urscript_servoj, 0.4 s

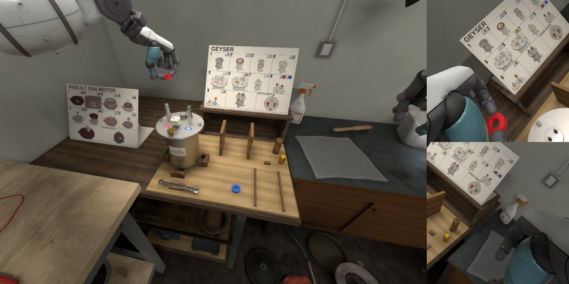R joints 131 80 -79 119 85 -76 29, 635 -385 372, 0 0 -100, 98 20 0, 20, tips 21 30 153, 23 86 155, 9 54 93. L joints 142 59 -100 96 92 -63 17, 803 306 373, 1 0 -100, -93 37 -1, 15, tips 25 -33 133, 26 -82 135, 9 -56 79. Torso joints 413. Base. Head 11 40. Camera 227 16 575, 76 14 -64, 19 -98 0
servoj([2.2822, 1.4002, -1.3760, 2.0769, 1.4893, -1.3253, 0.5071]) # right
rq_move(212) # right
set_thumb([0.021, 0.030, 0.153]) # right
set_index([0.023, 0.086, 0.155]) # right
set_middle([0.009, 0.054, 0.093]) # right
servoj([2.4854, 1.0307, -1.7422, 1.6819, 1.6036, -1.0975, 0.3052]) # left
rq_move(223) # left
set_thumb([0.025, -0.033, 0.133]) # left
set_index([0.026, -0.082, 0.135]) # left
set_middle([0.009, -0.056, 0.079]) # left
set_torso([0.413])
set_base([0.000, 0.000, 0.0000])
set_head([0.1889, 0.6938])

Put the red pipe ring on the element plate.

servoj([2.2822, 1.4000, -1.3762, 2.0773, 1.4880, -1.3258, 0.5073]) # right
set_index([0.022, 0.086, 0.155]) # right
set_middle([0.009, 0.055, 0.093]) # right
servoj([2.5138, 1.0778, -1.7825, 1.8809, 1.3740, -1.1910, 0.7736]) # left
rq_move(255) # left
set_thumb([0.024, -0.037, 0.131]) # left
set_index([0.027, -0.076, 0.133]) # left
